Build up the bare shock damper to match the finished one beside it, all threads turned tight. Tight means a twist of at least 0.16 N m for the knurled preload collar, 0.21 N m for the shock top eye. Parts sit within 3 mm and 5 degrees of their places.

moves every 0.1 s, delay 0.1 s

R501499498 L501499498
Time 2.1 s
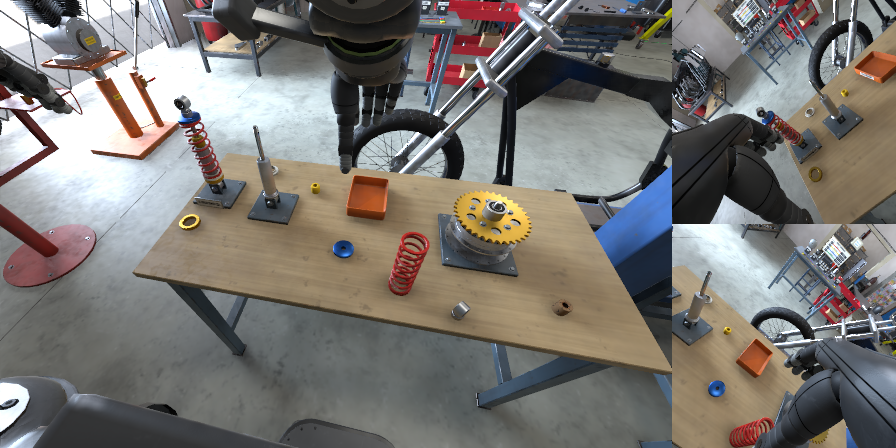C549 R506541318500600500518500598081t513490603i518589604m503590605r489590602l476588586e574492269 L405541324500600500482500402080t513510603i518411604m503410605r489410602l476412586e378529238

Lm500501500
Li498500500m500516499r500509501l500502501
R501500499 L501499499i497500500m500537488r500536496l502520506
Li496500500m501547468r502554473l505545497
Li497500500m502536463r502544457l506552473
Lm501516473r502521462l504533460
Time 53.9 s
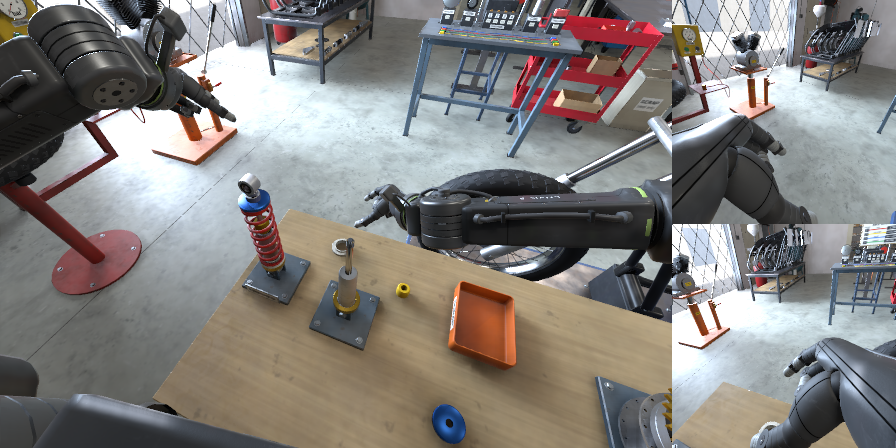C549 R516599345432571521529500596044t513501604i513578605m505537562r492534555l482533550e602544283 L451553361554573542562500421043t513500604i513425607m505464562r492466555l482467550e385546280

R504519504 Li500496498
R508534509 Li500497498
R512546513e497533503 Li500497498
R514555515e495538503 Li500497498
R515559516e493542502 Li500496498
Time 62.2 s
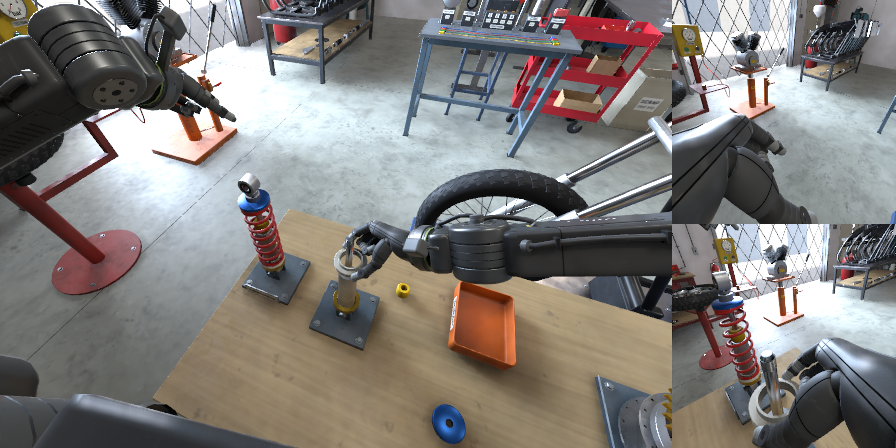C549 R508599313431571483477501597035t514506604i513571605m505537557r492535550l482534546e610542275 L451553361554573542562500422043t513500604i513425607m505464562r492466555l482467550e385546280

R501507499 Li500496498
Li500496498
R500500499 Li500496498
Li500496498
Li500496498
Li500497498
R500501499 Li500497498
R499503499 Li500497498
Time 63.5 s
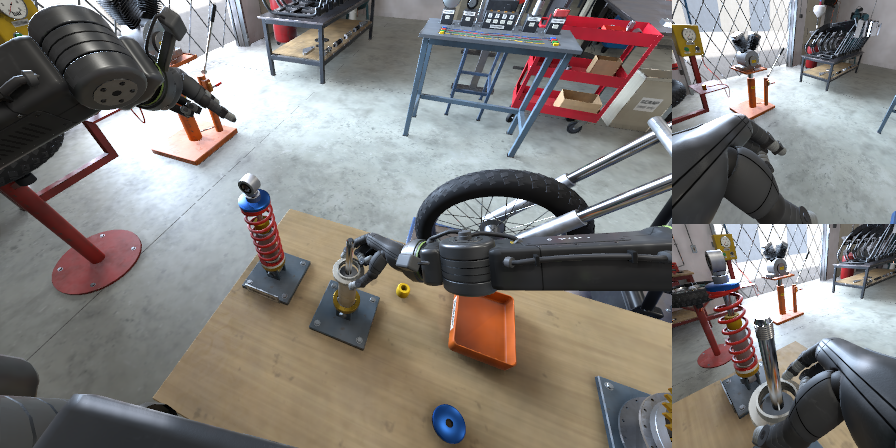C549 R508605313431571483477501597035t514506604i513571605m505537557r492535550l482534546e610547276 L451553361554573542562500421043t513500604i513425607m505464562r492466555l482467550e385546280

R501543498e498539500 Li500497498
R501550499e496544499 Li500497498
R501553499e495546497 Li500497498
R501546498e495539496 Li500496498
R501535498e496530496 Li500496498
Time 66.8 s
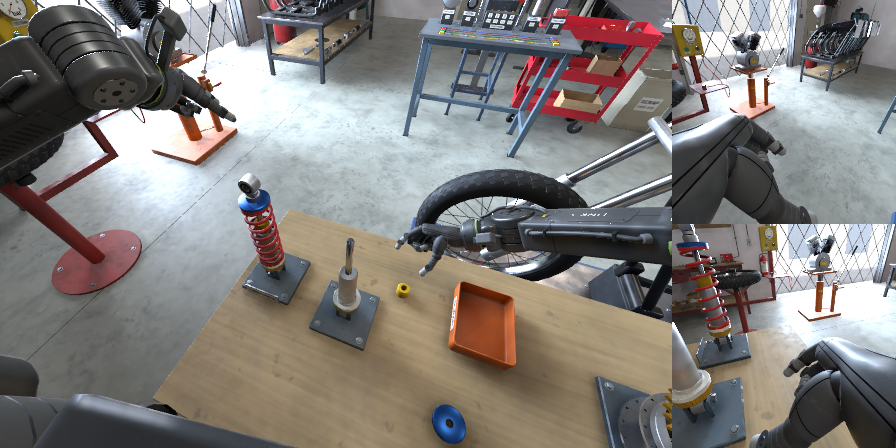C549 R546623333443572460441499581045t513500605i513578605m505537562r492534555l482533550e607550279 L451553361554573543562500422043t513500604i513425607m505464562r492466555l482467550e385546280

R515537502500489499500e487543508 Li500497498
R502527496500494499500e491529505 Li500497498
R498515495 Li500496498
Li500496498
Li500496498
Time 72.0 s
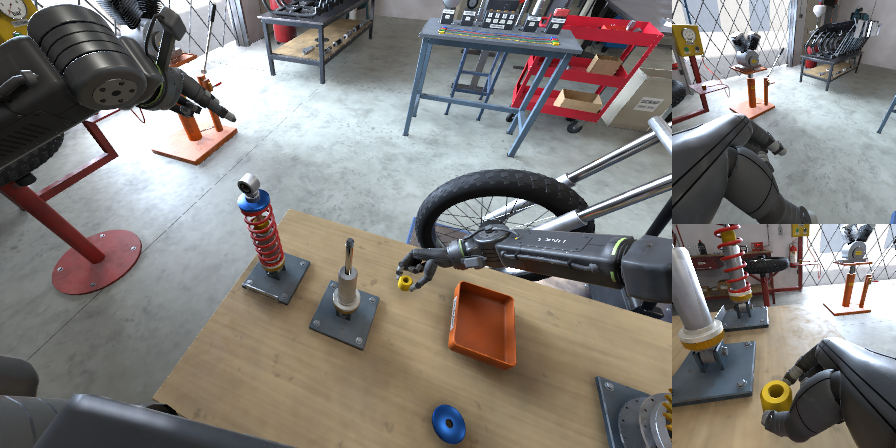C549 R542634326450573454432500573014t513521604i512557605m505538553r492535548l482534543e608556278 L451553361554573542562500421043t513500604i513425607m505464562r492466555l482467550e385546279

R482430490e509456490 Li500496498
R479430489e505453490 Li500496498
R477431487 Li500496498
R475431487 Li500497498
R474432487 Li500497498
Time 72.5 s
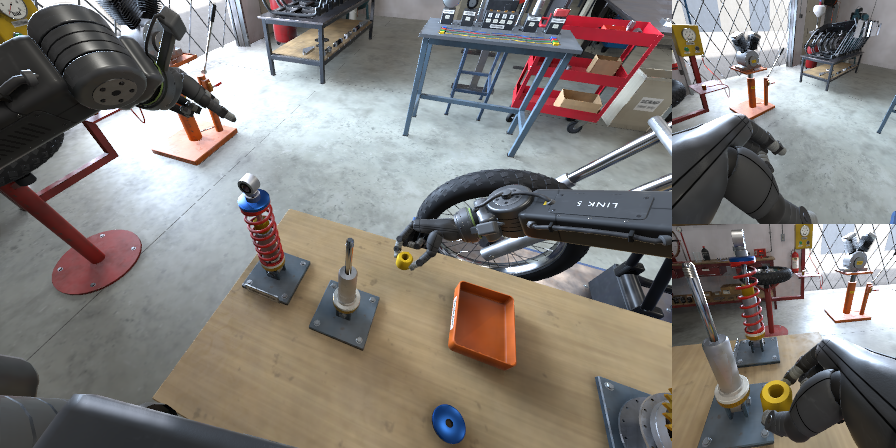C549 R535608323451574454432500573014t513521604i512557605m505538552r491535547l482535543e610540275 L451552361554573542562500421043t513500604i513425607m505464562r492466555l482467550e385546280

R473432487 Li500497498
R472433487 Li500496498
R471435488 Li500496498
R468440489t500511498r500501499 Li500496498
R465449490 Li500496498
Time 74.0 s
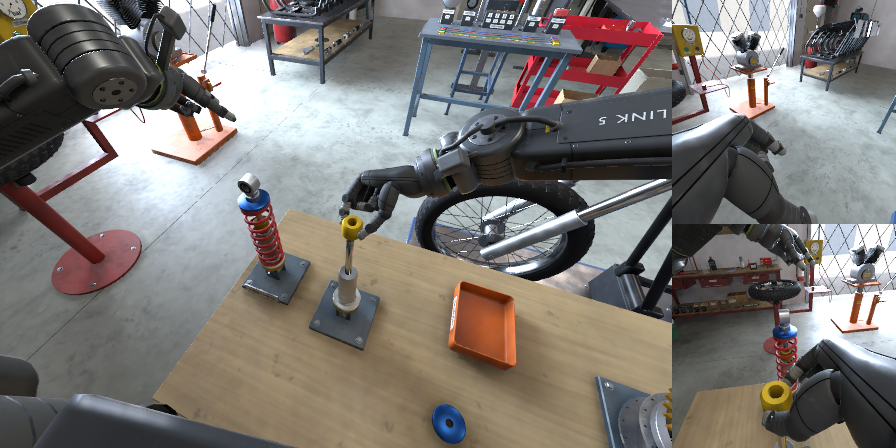C549 R508574313450573453431500573014t513521604i512557605m505538552r491536547l482535543e599515274 L451552361554573542562500421043t513500604i513425607m505464562r492466555l482467550e385546280

Li500497498
Li500497498
Li500496498
R500503499 Li500496498
R500510499 Li500496498
R500517499 Li500496498
R501522498 Li500496498
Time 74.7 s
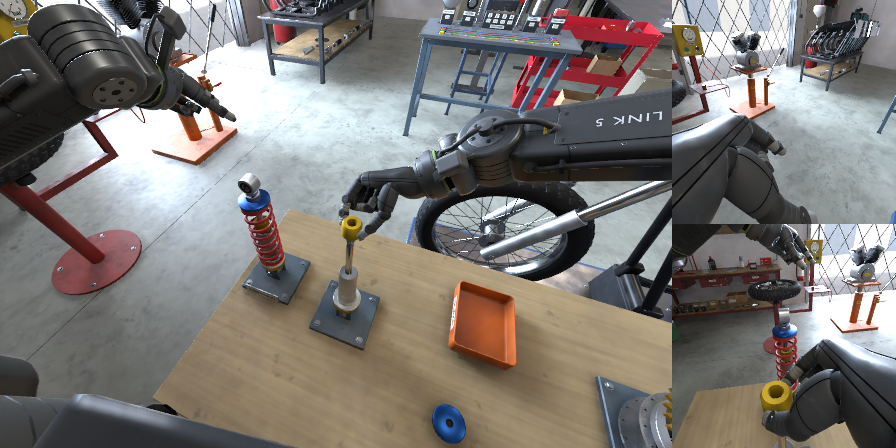C549 R508576313450573453431500573014t513521604i512557605m505538552r491536547l482535543e599516275 L451552361554573542562500421043t513500604i513425607m505464562r492466555l482467550e385546280

R501529498 Li500497498
R501540499 Li500497498
R501548499 Li500497498
R501551499 Li500496498
R501544498 Li500496498
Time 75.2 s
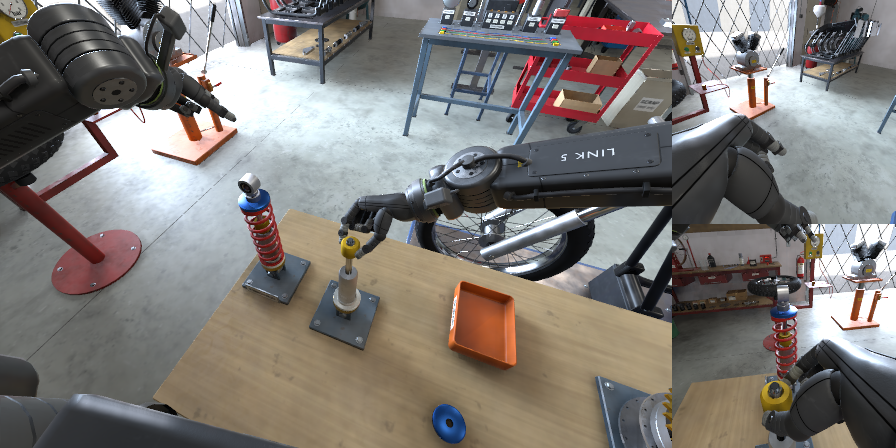C549 R508591313450573453431500572014t513521604i512557605m505538552r491536547l482535543e600527281 L451552361554573542562500421043t513500604i513425607m505464562r492466555l482467550e385546280

R501533498 Li500496498
R501520498 Li500496498
R501510498 Li500496498
Li500497498
Li500497498
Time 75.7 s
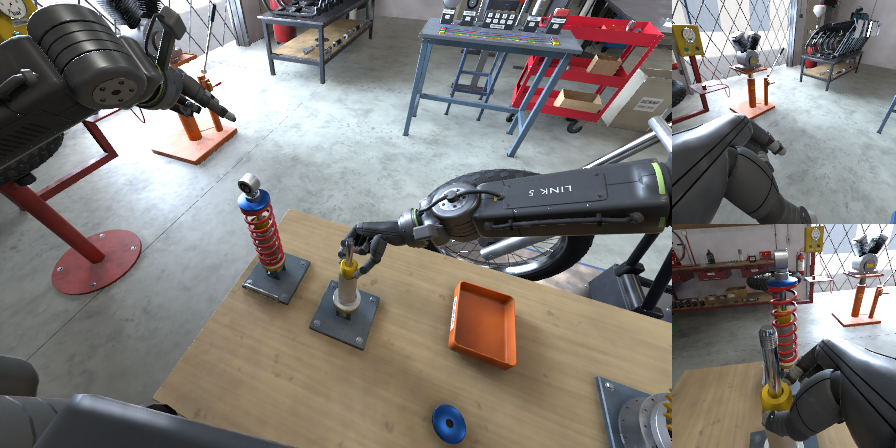C549 R508602313450573453431500573014t513521604i512557605m505538552r491536547l482535543e600533283 L451552361554573542562500421043t513500604i513425607m505464562r492466555l482467550e385546280

Li500497498
Li500496498
Li500496498
Li500496498
Li500496498
Li500496498
Li500497498
Rt500506499i501493499 Li500497498
R501500499t500501500i500499500 Li500497498
R501499499t500499500i500501500 Li500496498
R501499500t500498500i500501500 Li500496498
R503495502t500498500i500502500 Li500496498
R508488506t500498500i500502500 Li500496498
R515479511t500493500i500507500m500499503r500499502l500500501 Li500496498
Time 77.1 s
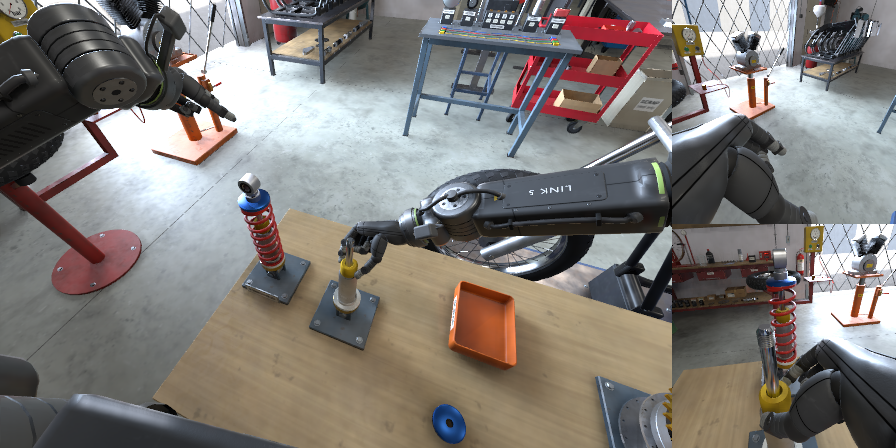C549 R509601314450573453431500573018t513518605i513560605m505538552r491536547l482535543e600532282 L451552361554573542562500421043t513500604i513425607m505464562r492466555l482467550e385546280

R520471516t499488500i500512500m500500505r500499503l500499503 Li500497498
R527467516501501499500t499484500i500517500m500500505r500498506l500498505 Li500497498
R538468511502502497500t499483500i500517500m500500505r500500504 Li500497498
R549472502504503494500i500511500m500500505r500500502 Li500496498
R558479491505504492500r500500502l501500501 Li500496498
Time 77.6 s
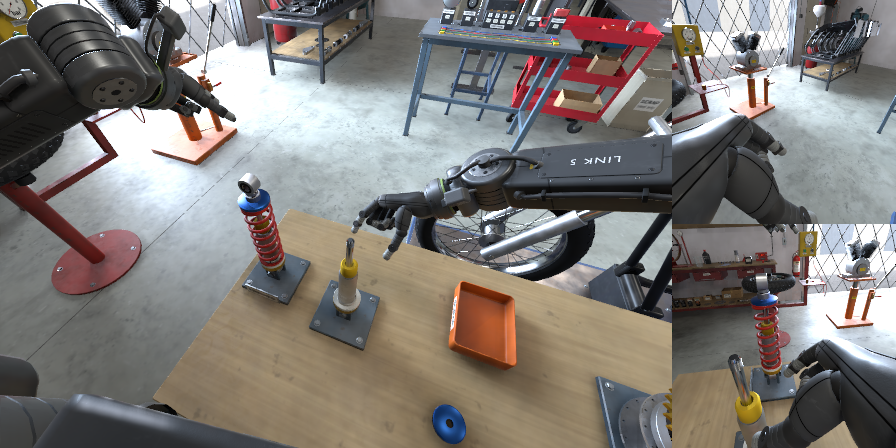C549 R521589320452575456433500574049t512498605i512582605m505537560r492535552l482533547e605524275 L451552361554573542562500421043t513500604i513425607m505464562r492466555l482467550e385546279

R564486482506504491500m500500503l501500501 Li500496498
R566492475506504491500 Li500496498
R567496472506504491500r500500502l500500502e532494444 Li500496498
R566498471506504490500e536509439 Li500497498
R566500470506504490500e538526435 Li500497498
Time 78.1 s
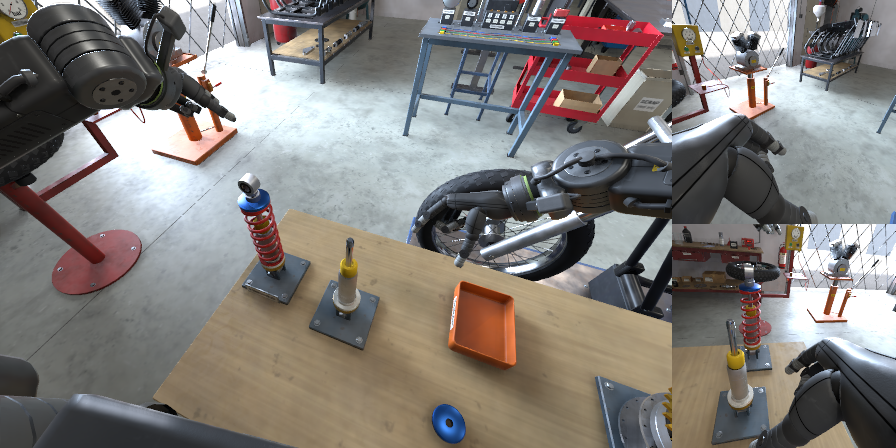C549 R548586312458584466438501579051t512496605i512583605m505537563r492534555l482533550e618519253 L451553361554573542562500421043t513500604i513425607m505464562r492466555l482467550e385546280

R565502469506504490500e537541432 Li500497498
R565503468506504490500e532552430 Li500496498
R564504467506504490500e524563432 Li500496498
R564505467506504490500e515570435 Li500496498
R564506468506504489500e505572441 Li500496498
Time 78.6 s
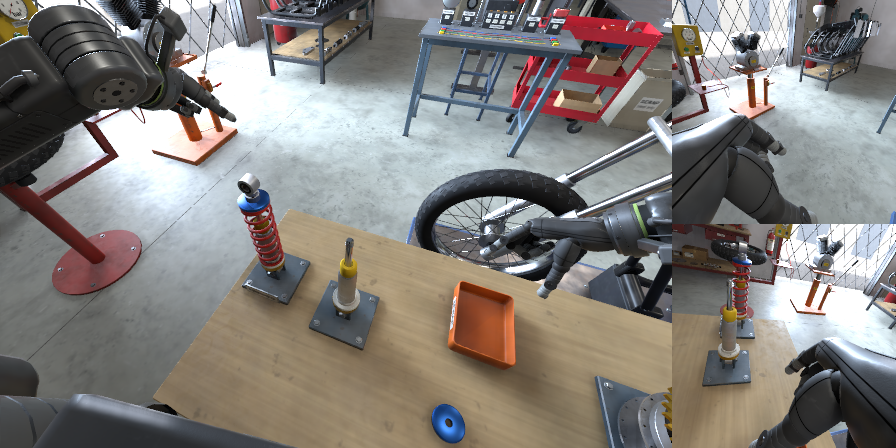C549 R572587302467591476443501582051t512496605i512583605m505537563r492534555l482533550e630535229 L451553361554573542562500421043t513500604i513425607m505464562r492466555l482467550e385546280

R564506468506504489500e497562446 Li500496498
R563506467506504489500e491548451 Li500497498
R564506466505505489500e488531453 Li500497498
R564506466505505489500e486521455 Li500497498
R559504468505505490500e487508463 Li500496498
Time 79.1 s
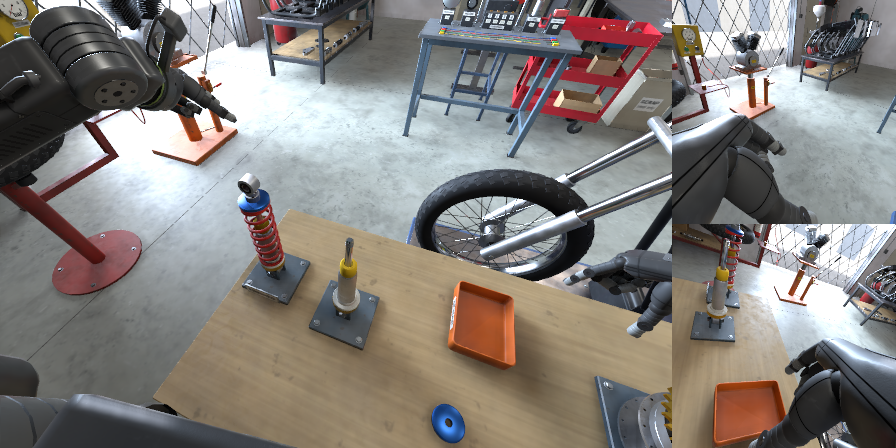C549 R602589288479597488449500586051t512496605i512583605m505537563r492534555l482533550e628562202 L451552361554573542562500421043t513500604i513425607m505464562r492466555l482467550e385546280

R549503473504503491500e489502470 Li500496498
R536503480503502493500e492498478 Li500496498
R521501488 Li500496498
Li500496498
Li500497498
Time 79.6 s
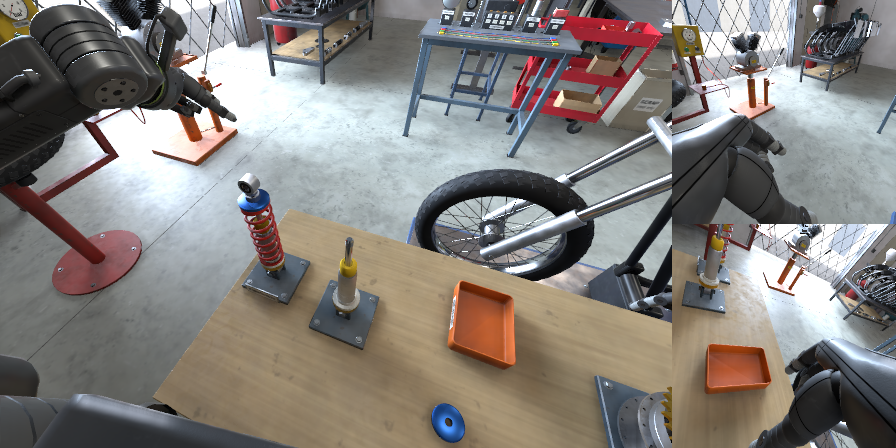C549 R616591281487599493452499588051t512496605i512583605m505537563r492534555l482533550e625562193 L451553361554573542562500421043t513500604i513425607m505464562r492466555l482467550e385546280

Li500497498
Li500497498
Li500496498
Li500496498
Li500496498
R498500500 Li500496498
Li500496498
Li500497498
Li500497498
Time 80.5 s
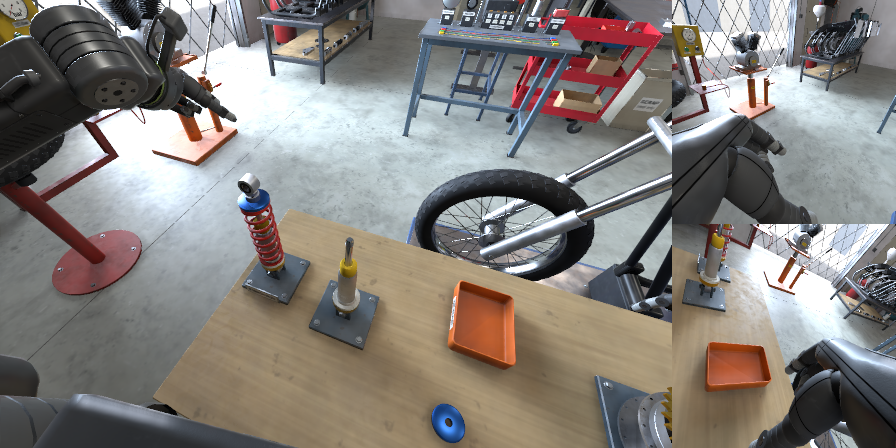C549 R616591281487599493452500588051t512496605i512583605m505537563r492534555l482533550e625562193 L451553361554573542562500421043t513500604i513425607m505464562r492466555l482467550e385546280

Li500497498
Li500496498
Li500496498
Li500496498 B498501500
Li500496498 B491503500
Li500496498 B479508500
Li500497498 B466513500
Li500497498 B455517500
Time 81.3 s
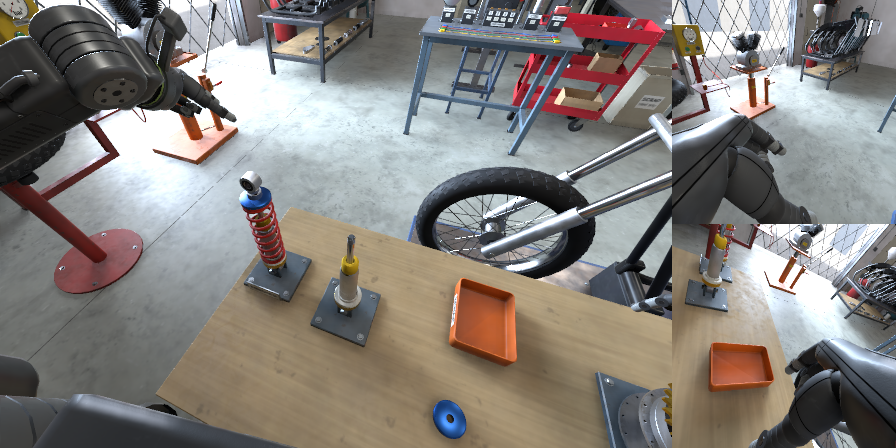C549 R616591281487599493452500588051t512496605i512583605m505537563r492534555l482533550e622562189 L450553360553573542562500422043t513500604i513425607m505464562r492466555l482467550e382546276

Li500497498 B448519501
Li500496498 B443521501
Li500496498 B440522501
Li500496498 B441522500
Li500496498 B445521500
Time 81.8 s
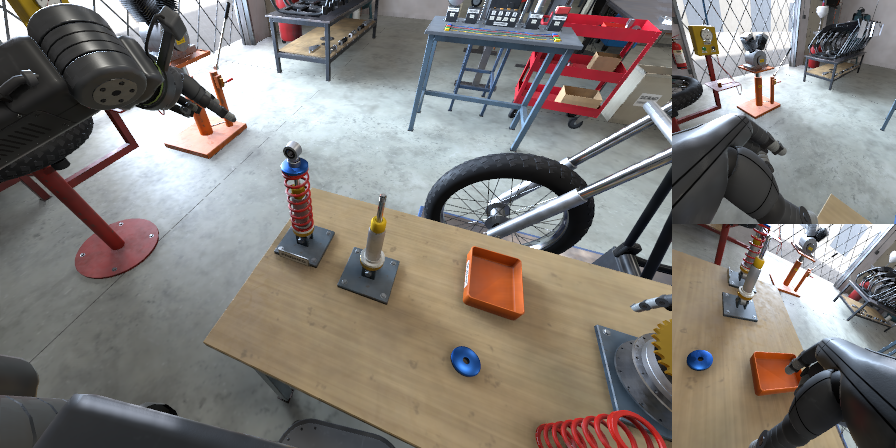C549 R616591281487599493452500588051t512496605i512583605m505537563r492534555l482533550e623562191 L451552361554573542562500421043t513500604i513425607m505464562r492466555l482467550e383546277

Li500496498 B452518500
Li500496498 B461515501
Li500497498 B472510500
Li500497498 B484506500
Li500497498
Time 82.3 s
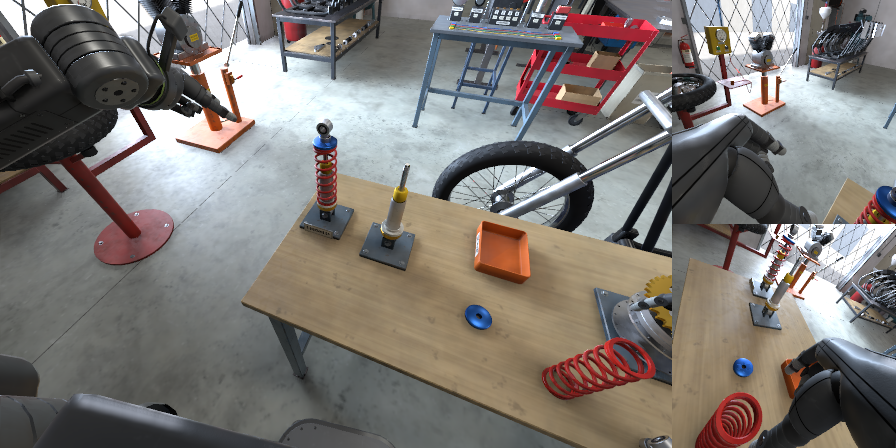C548 R616590282488599494452500588051t512496605i512583605m505537563r492534555l482533550e626562195 L451552362554573543562500421043t513500604i513425607m505464562r492466555l482467550e385547281

Li500496498
Li500496498
Li500496498
Li500496498
Li500497498
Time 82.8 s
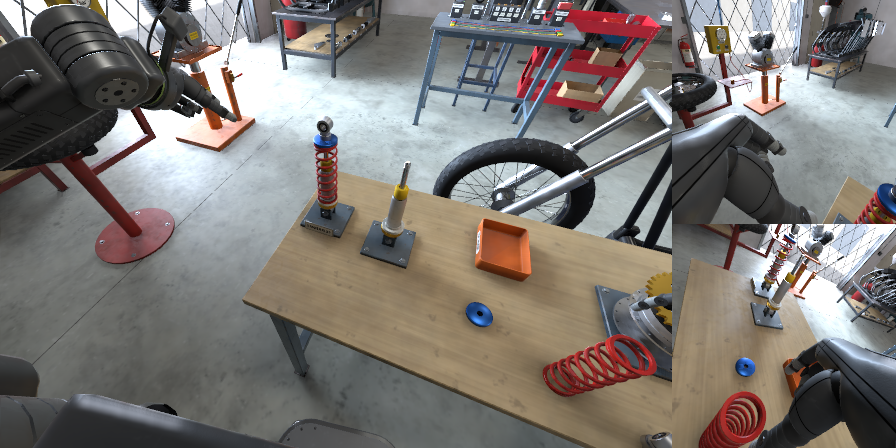C549 R616591281487599493452500588051t512496605i512583605m505537563r492534555l482533550e625562193 L451553361554573542562500421043t513500604i513425607m505464562r492466555l482467550e384546280

Li500497498
Li500497498
Li500496498
Li500496498
Li500496498
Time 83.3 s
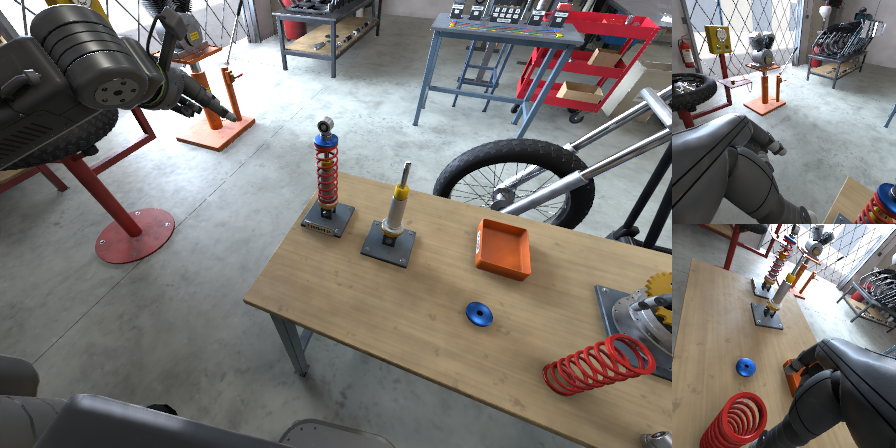C549 R616591282487599493452500588051t512496605i512583605m505537563r492534555l482533550e625562193 L451553361554573542562500421043t513500604i513425607m505464562r492466555l482467550e385546280

Li500496498
Li500496498
Li500496498
Rt500499500i501501500m500500504 Li500497498
Rt500497499i503503499m499503518 Li500497498
Rt501495499i506505499m499521535 Li500497498
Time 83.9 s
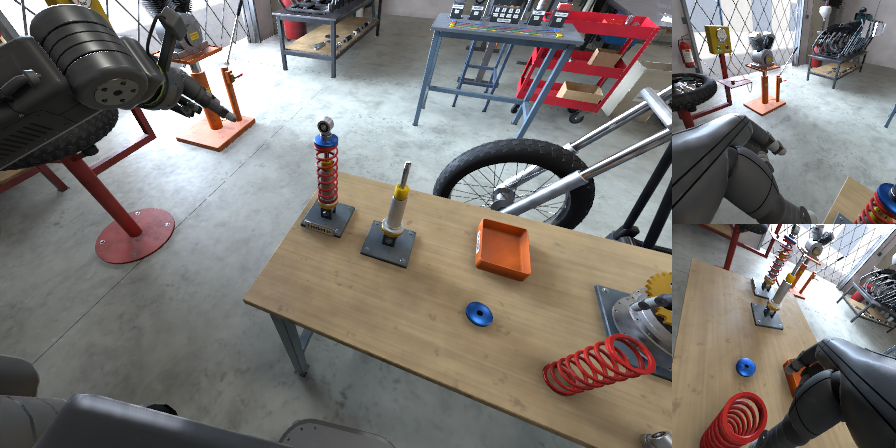C549 R616591282487599493452500588052t512495605i513583605m505537565r492534555l482533550e625562193 L451553361554573542562500421043t513500604i513425607m505464562r492466555l482467550e385546280

Rt501495499i506505499m500541537 Li500496498
Rm501548523 Li500496498
Ri502502500m501531508 Li500496498
Rm501517501 Li500496498
Rm500507500 Li500496498
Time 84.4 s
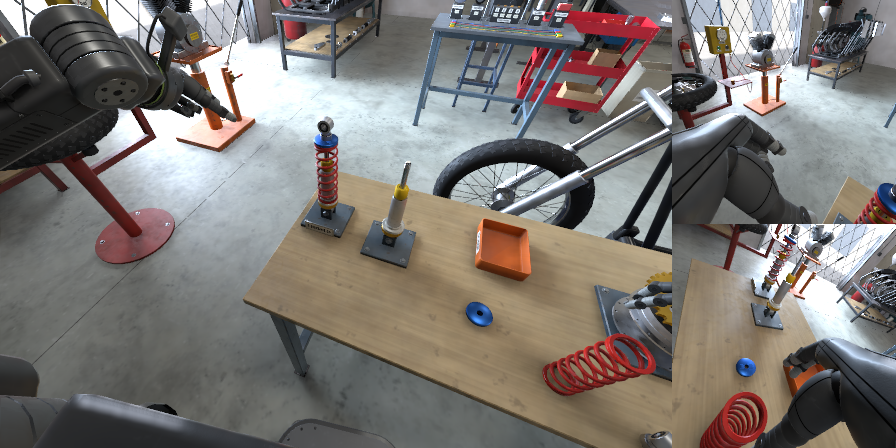C549 R616591282487599493452500588081t513490603i520589604m505586606r492534555l482533550e625562193 L451553361554573542562500421043t513500604i513425607m505464562r492466555l482467550e385546280

Li500497498
R499501499t500506501i500497501m500498500 Li500497498
R498511498i500495501m500495500e499496496 Li500497498
R497523497e498495494 Li500496498
R496532496m500496499 Li500496498
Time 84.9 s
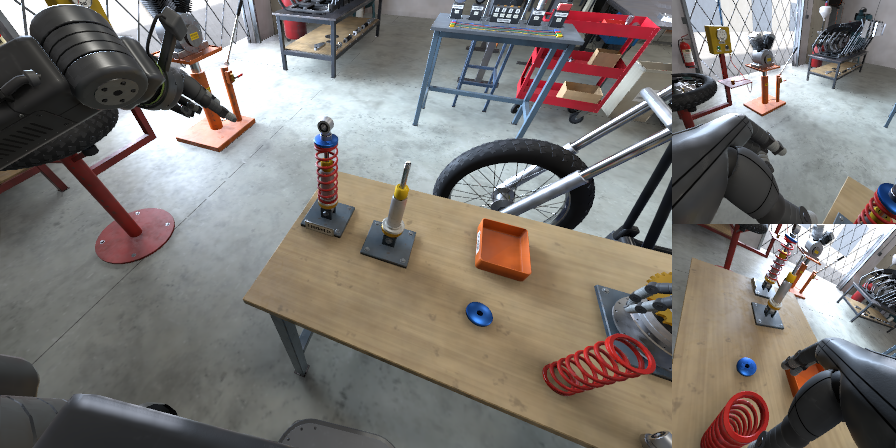C549 R616594281487599493452500588075t513496604i519581607m505585606r492534555l482533550e625561193 L451553361554573542562500421043t513500604i513425607m505464562r492466555l482467550e385546280

R496535496500501499500t500503501i500504499m500499500 Li500496498
R496532496t500508501i500502499m500498500r500500499l500500499 Li500496498
R497526497t499500500m500499500r500499500l501500500 Li500496498
R498518497t500502500i500503499m500498500 Li500497498
R498512498t500495499i501501499m500499500r500500501l500500501 Li500497498
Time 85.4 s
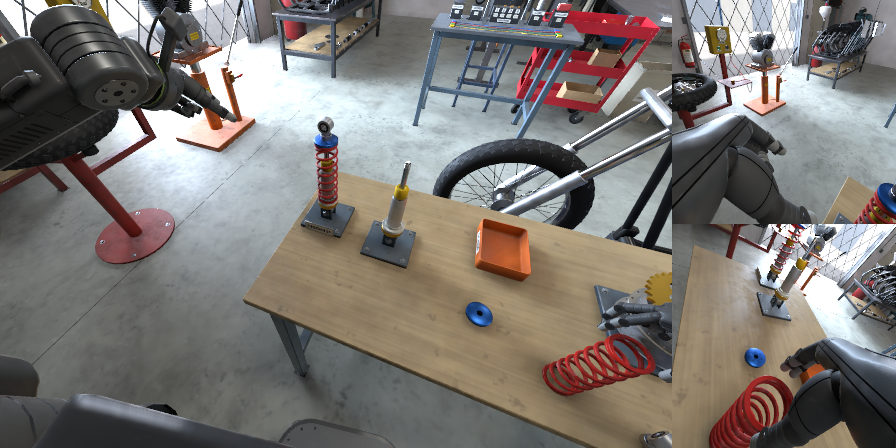C549 R614606280488599493453501588070t513500605i519582606m505583605r492534555l482533550e624561191 L451553361554573542562500421043t513500604i513425607m505464562r492466555l482467550e385546280

Li500497498
Li500496498
Rm500501500 Li500496498
R500500499 Li500496498
Li500496498
Li500496498
Li500497498
Rt500502500i500498500m500499500 Li500497498
Rt500505500i500495500m500495500 Li500497498
Rt500505500i500495500 Li500496498
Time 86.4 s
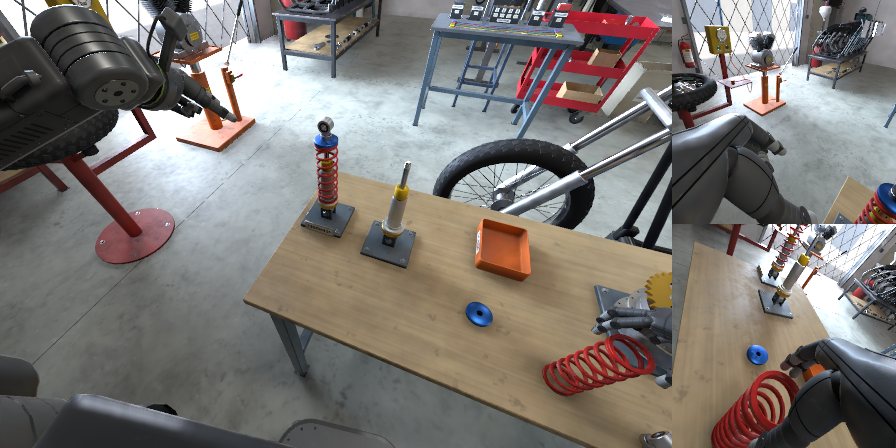C549 R614608280488599493453501588070t513498604i520580605m505582605r492534556l482533550e624561191 L451553361554573542562500421043t513500604i513425607m505464562r492466555l482467550e385546280

Rt500505500i500495500m500495500 Li500496498
Rt500505500i500495500m500495500 Li500496498
Rt500505500i500495500m500495500 Li500496498
Rt500505500i500495500m500495500 Li500496498
Rt500505500i500495500m500495500 Li500497498
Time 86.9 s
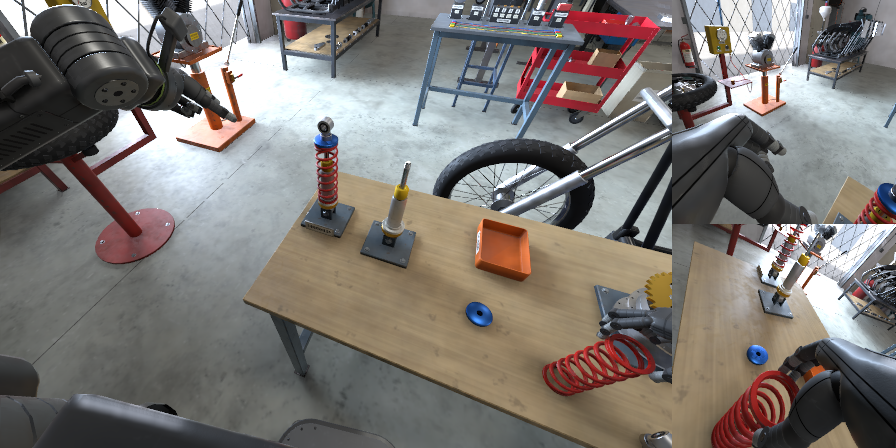C549 R614608280488599493453501588055t513505604i520573605m505573605r492534556l482533550e624561191 L451553361554573542562500421043t513500604i513425607m505464562r492466555l482467550e385546280

Rt499500500i500499500m500495500 Li500497498
Rt500499500m500495500 Li500497498
Rt500505500i499497500m500499500r500500499l500500499 Li500496498
Rt501511500i499495500m500498499r500500498l500500498 Li500496498
Rt501515499i499494500m500496499r500500497l501500498 Li500496498
Ri500494500m500495499l501501498 Li500496498
Ri500492500m500494499r500500498l501501498 Li500496498
Rm500493499r500500498l501500498 Li500497498
Rr500500498l500500498 Li500497498
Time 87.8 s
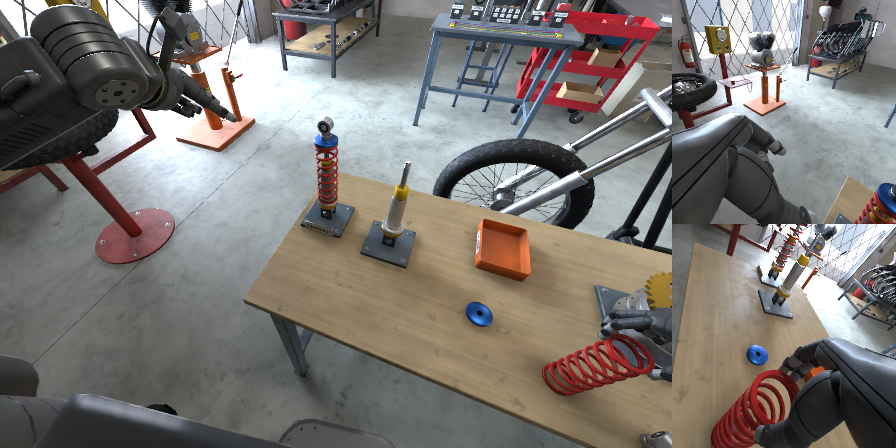C549 R614608280488599493453500588052t513507604i521572605m505571605r492534552l483533547e624561191 L451553361554573542562500421043t513500604i513425607m505464562r492466555l482467550e385546280

R499499499500500500500 Li500497498
Rm500494499r500500498l500500498 Li500496498
Li500496498
Li500496498
Rr500501498l500501498 Li500496498
Li500496498
Li500496498
Li500497498
Rr499501499l500501500 Li500497498
Li500497498
Li500496498
Li500496498
Li500496498
Li500496498
Li500497498
Li500497498
Li500497498
Li500496498
Li500496498
Li500496498
Li500496498
Li500496498
Li500496498
Li500497498
Li500497498
Li500497498
Li500496498
Li500496498
Li500496498
Li500496498
Li500496498
Li500497498
Li500497498
Rt502513500i498493500r500501499 Li500497498
Li500496498
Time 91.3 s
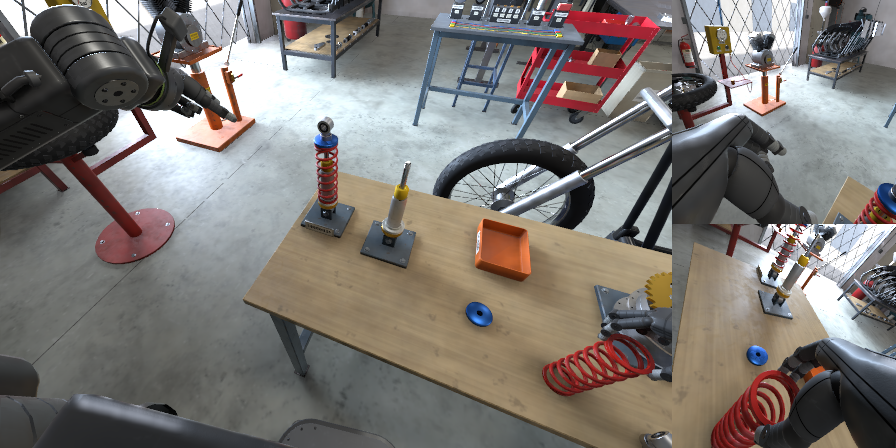C549 R614608280488599493453500588052t513507604i520572605m505571605r491536547l482535543e624561190 L451553361554573542562500421043t513500604i513425607m505464562r492466555l482467550e385546280

Li500496498
Li500496498
Li500496498
Li500496498
Li500497498
Li500497498
Rt500513499m500495500 Li500497498
Li500496498
Li500496498
Li500496498
Li500496498
Li500496498
Li500497498
Li500497498
Rt499512499i500492499 Li500497498
Li500496498
Li500496498
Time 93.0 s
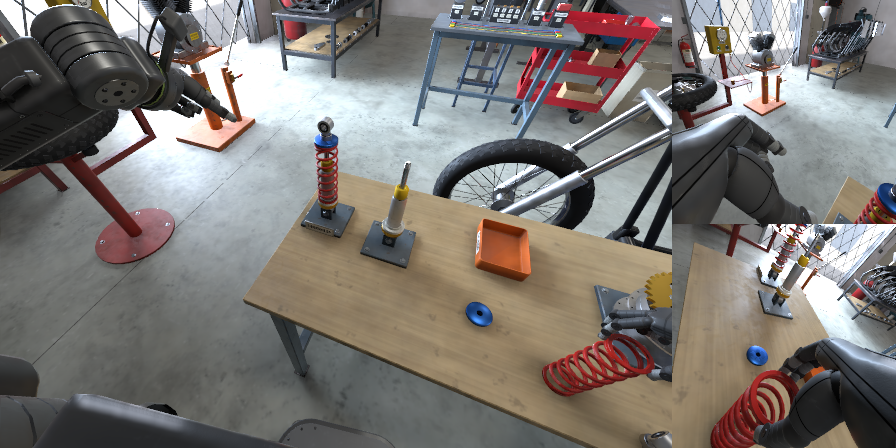C549 R614608280488599493453500588052t513507605i520572605m505571605r491536547l482535543e624561190 L451553361554573542562500421043t513500604i513425607m505464562r492466555l482467550e385546280

Li500496498
Li500496498
Li500496498
Li500496498
Li500497498
Li500497498
Li500497498
Li500496498
Li500496498
Li500496498
R500496499 Li500496498
R500486499 Li500497498
R499472500t502513499i499493500e500503500 Li500497498
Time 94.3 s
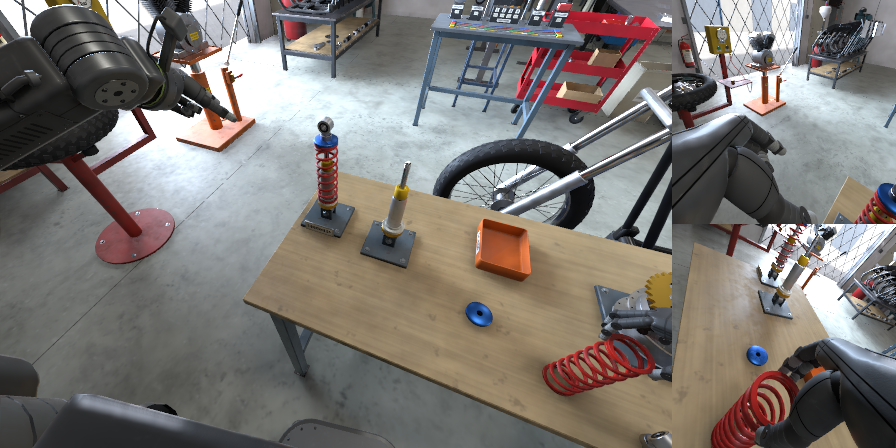C549 R614608280488599493453500588052t512507605i520571605m505571606r491536547l482535543e624561190 L451553361554573542562500421043t513500604i513425607m505464562r492466555l482467550e385546280

R499455501e502499504 Li500497498
R498441501e504491506 Li500496498
R497434500e506481508 Li500496498
R497431499e506476508 Li500496498
R497430498e506475510 Li500496498e501499500
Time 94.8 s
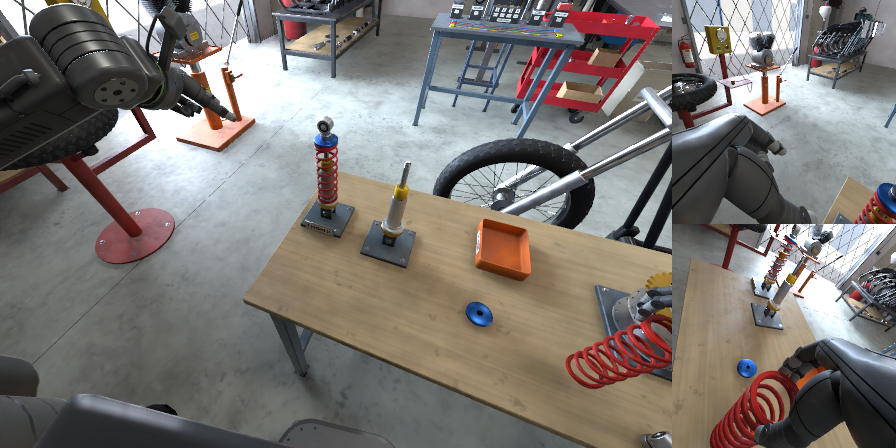C549 R614585280488599493453500588051t513507605i520572605m505571606r491536547l482535543e625556192 L451552361554573542562500421043t513500604i513425607m505464562r492466555l482467550e385546280

R498430498e506476512 Li500496498e500499500
R500434498e505472512 Li500496498e500500499
R500438498e502465510 Li500497498
R500447499e499461505 Li500497498
R499456499e496461502 Li500497498
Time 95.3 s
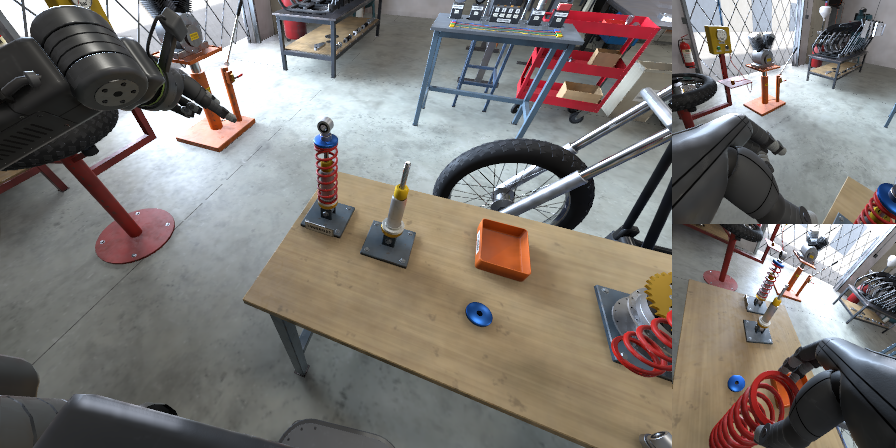C549 R614559280488599493453501588051t513507605i520572605m505571606r491536547l482535543e626544195 L451553361554573543562500422043t513500604i513425607m505464562r492466555l482467550e384547280

R499471500e496472501 Li500496498
R498484500e497484499 Li500496498
R499493499e499494500 Li500496498
Li500496498
Li500496498
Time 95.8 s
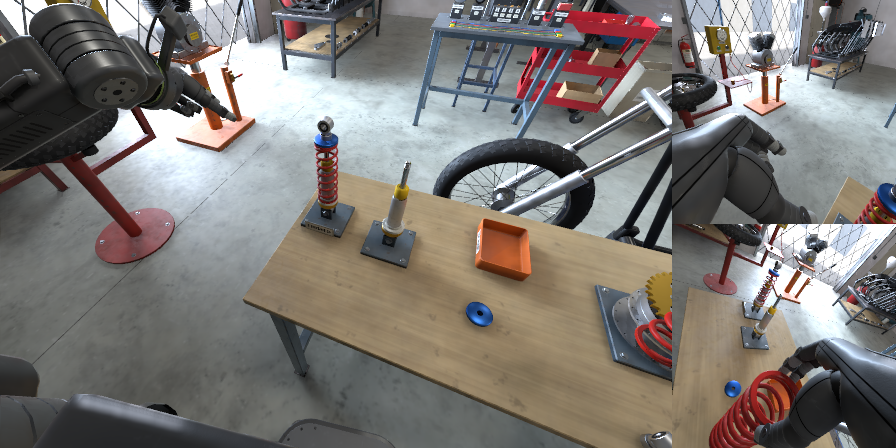C549 R614552280488599493453501588051t513507605i520572605m505571606r491536547l482535543e625536196 L451552361554573542562500421043t513500604i513425607m505464562r492466555l482467550e385547280

Li500497498
Rt500512499m501494499 Li500497498
Li500497498
Li500496498
Li500496498
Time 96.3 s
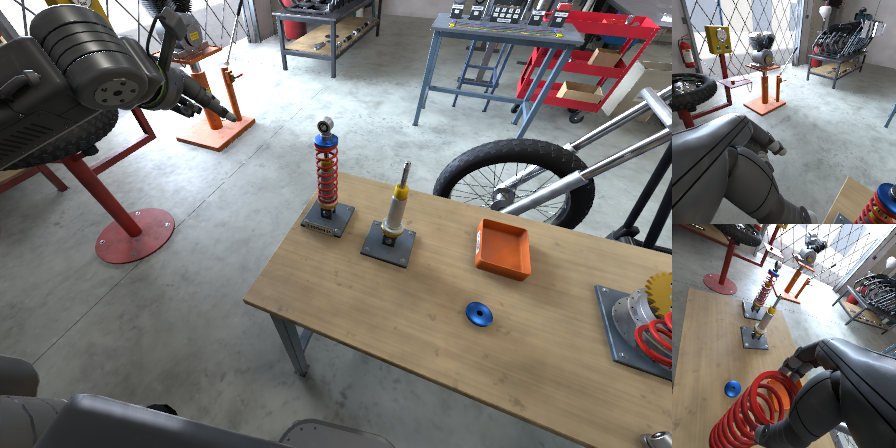C549 R614552280488599493453500588051t513507605i520572605m505571606r491536547l482535543e625536196 L451553361554573542562500421043t513500604i513425607m505464562r492466555l482467550e385547280

Li500496498
Li500496498
Li500496498
Li500497498
Li500497498
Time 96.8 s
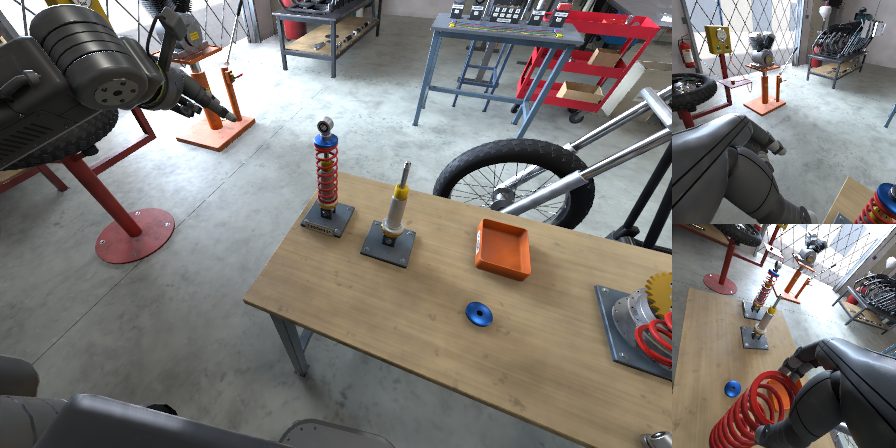C549 R614552280488599493453500588051t512507605i520572605m505571606r491536547l482535543e625536196 L451553361554573542562500421043t513500604i513425607m505464562r492466555l482467550e385547280

Li500497498
Li500496498
Li500496498
Li500496498
Li500496498
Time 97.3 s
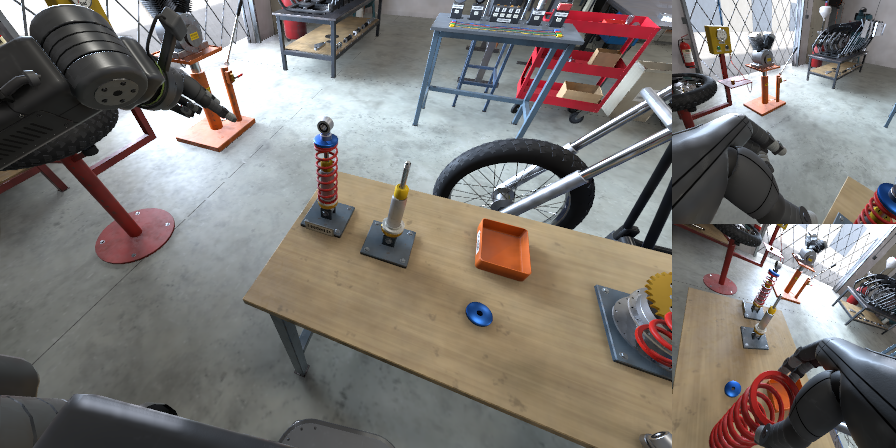C549 R614552280488599493453500588051t512507605i520572605m505571606r491536547l482535543e625536196 L451553361554573542562500421043t513500604i513425607m505464562r492466555l482467550e385547280

Li500496498
Li500497498
Li500497498
Li500497498
Li500496498
Li500496498
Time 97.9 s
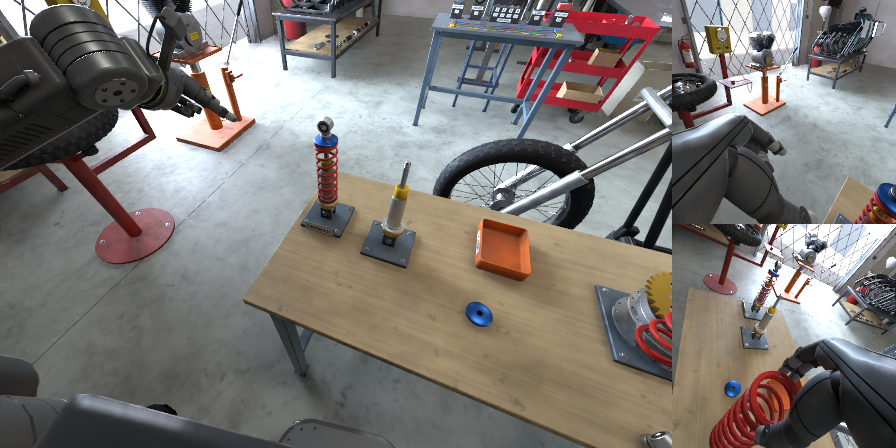C549 R614552280488599493453500588051t512507605i520572605m505571606r491536547l482535543e625536196 L451553361554573542562500421043t513500604i513425607m505464562r492466555l482467550e385547280

Li500496498
Li500496498
Li500496498
Li500496498
Li500497498
Li500497498
Rt502512499m499494499 Li500497498
Li500496498
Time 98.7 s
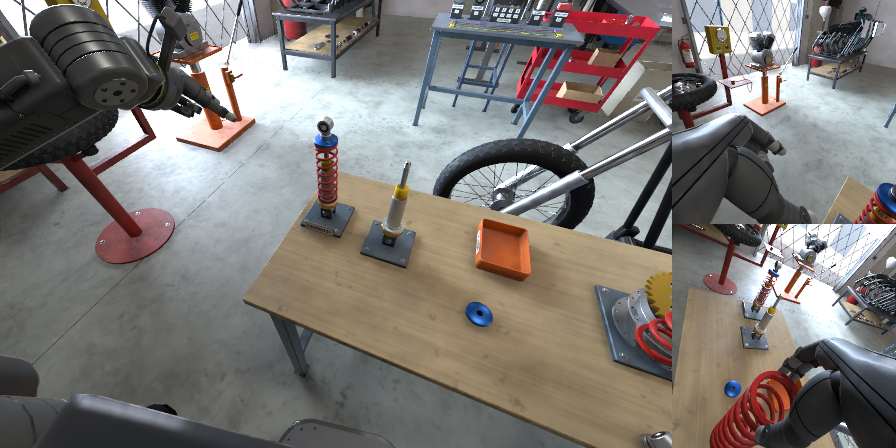C549 R614552280488599493453500588051t512507605i520572605m505571606r491536547l482535543e625536196 L451553361554573542562500421043t513500604i513425607m505464562r492466555l482467550e385547280

Li500496498
Li500496498
Li500496498
Li500497498
Li500497498
Li500497498
Li500496498
Rt500512499 Li500496498
Li500496498
Li500496498
Li500496498
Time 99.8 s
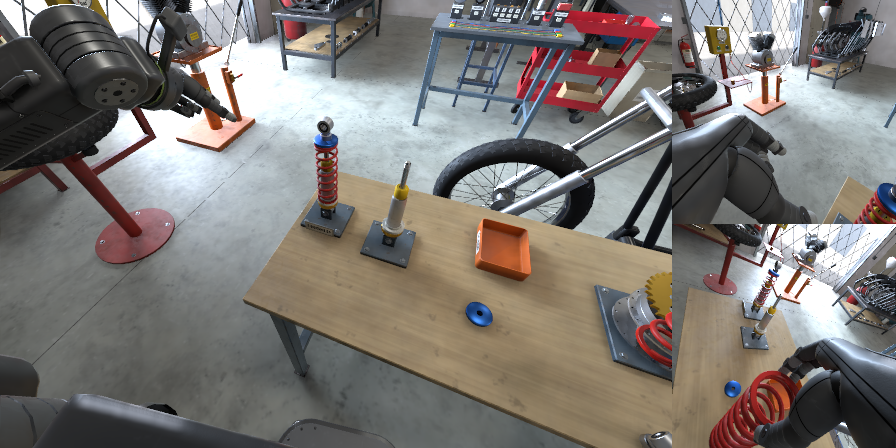C549 R614552280488599493453500588051t513507605i520572605m504571606r491536547l482535543e625536196 L451553361554573542562500421043t513500604i513425607m505464562r492466555l482467550e385547280

Li500496498
Li500497498
Li500497498
Li500497498
Li500496498
Rt499512499m501494499 Li500496498
Li500496498
Li500496498
Li500496498
Li500497498
